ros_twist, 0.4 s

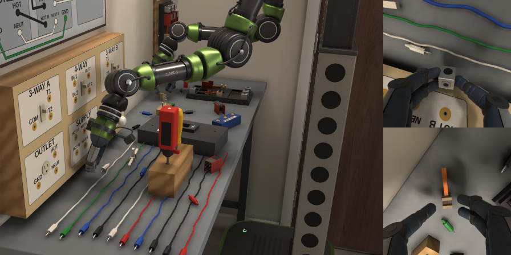R 523 -71 899, -2 -3 -100, -69 -72 4, 34, tips 0 -26 145, 12 24 147, -12 24 147. L 501 635 904, 37 -9 -92, -15 98 -15, 20, tips 0 19 145, 12 -18 146, -12 -18 147. Base. Camera -35 1703 1492, 22 -90 -38, -97 -25 4

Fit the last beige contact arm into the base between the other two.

right_twist: {linear: {x: -0.002, y: -0.001, z: -0.036}, angular: {x: 0.00, y: 0.00, z: -0.03}}
right_gripper: {position: 0.021}
right_thumb: {thumb_x: 0.000, thumb_y: 0.008, thumb_z: 0.000}
right_index: {index_x: 0.000, index_y: -0.012, index_z: 0.000}
right_middle: {middle_x: 0.000, middle_y: -0.012, middle_z: 0.000}
left_twist: {linear: {x: 0.000, y: 0.000, z: 0.000}, angular: {x: 0.00, y: 0.00, z: 0.00}}
left_gripper: {position: 0.005}
left_thumb: {thumb_x: 0.000, thumb_y: 0.000, thumb_z: 0.000}
left_index: {index_x: 0.000, index_y: 0.000, index_z: 0.000}
left_middle: {middle_x: 0.000, middle_y: 0.000, middle_z: 0.000}
cmd_vel: {linear: {x: 0.000, y: 0.000}, angular: {z: 0.000}}
